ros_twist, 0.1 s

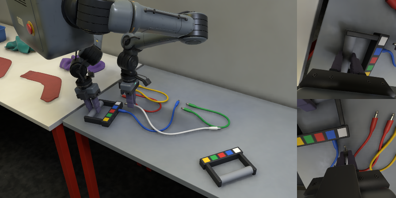R 245 -82 841, 0 -1 -100, 86 51 0, 13. L 113 19 819, 11 -18 -98, 51 -84 21, 27. Base. Camera -375 -987 1589, 52 65 -55, 77 -64 -4

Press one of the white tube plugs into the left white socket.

right_twist: {linear: {x: -0.014, y: 0.021, z: -0.034}, angular: {x: 0.00, y: 0.00, z: 0.00}}
right_gripper: {position: 0.000}
left_twist: {linear: {x: 0.000, y: 0.000, z: 0.000}, angular: {x: 0.00, y: 0.00, z: 0.00}}
left_gripper: {position: 0.000}
cmd_vel: {linear: {x: 0.000, y: 0.000}, angular: {z: 0.00}}
